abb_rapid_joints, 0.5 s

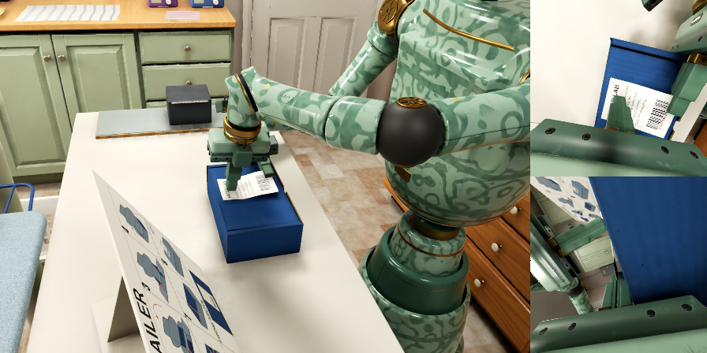R joints 25 16 -18 92 124 -84 47, 470 -33 87, 5 99 -10, -10 -10 -99, 0. L joints 95 7 -96 70 114 -89 -3, 555 -16 88, 10 -11 -99, -99 4 -11, 0. Torso joints 325. Base. Camera 744 678 606, -29 -77 -57, -95 31 6
T_ROB_R: MoveAbsJ [25.2,16.4,-18.4,92.1,123.9,-83.7,46.5], vmax, fine, tool0;
T_ROB_R: g_MoveTo 0.2;
T_ROB_L: MoveAbsJ [95.1,6.6,-96.3,69.7,113.7,-89.2,-2.8], vmax, fine, tool0;
T_ROB_L: g_MoveTo 0.0;
Set_torso [325.3];
Set_base [0.0,0.0,0.0];

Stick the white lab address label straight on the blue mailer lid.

T_ROB_R: MoveAbsJ [25.1,19.5,-17.3,93.8,126.9,-84.6,47.8], vmax, fine, tool0;
T_ROB_R: g_MoveTo 15.2;
T_ROB_L: MoveAbsJ [94.7,6.6,-96.3,69.4,113.7,-89.1,-3.2], vmax, fine, tool0;
Set_base [0.0,-0.1,0.0];
